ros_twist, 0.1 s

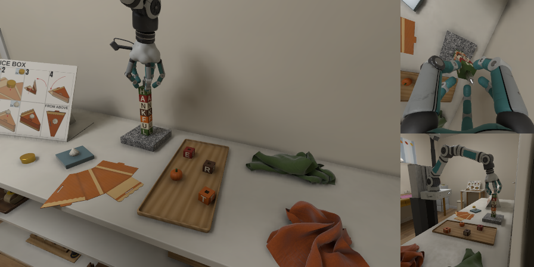R 724 -90 241, 20 16 -97, 80 -59 7, 49, tips 0 -33 146, 31 -10 147, 19 26 147, -19 26 146, -31 -10 147. Base. Camera 34 -447 431, 87 17 -45, 23 -97 7

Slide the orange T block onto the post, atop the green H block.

twist: {linear: {x: -0.012, y: -0.009, z: 0.215}, angular: {x: 0.00, y: -0.01, z: -0.05}}
gripper: {position: 0.053}
thumb: {thumb_x: 0.000, thumb_y: 0.000, thumb_z: 0.000}
index: {index_x: 0.000, index_y: 0.000, index_z: 0.000}
middle: {middle_x: 0.000, middle_y: 0.000, middle_z: 0.000}
ring: {ring_x: 0.000, ring_y: 0.000, ring_z: 0.000}
little: {little_x: 0.000, little_y: 0.000, little_z: 0.000}
cmd_vel: {linear: {x: 0.000, y: 0.000}, angular: {z: 0.00}}
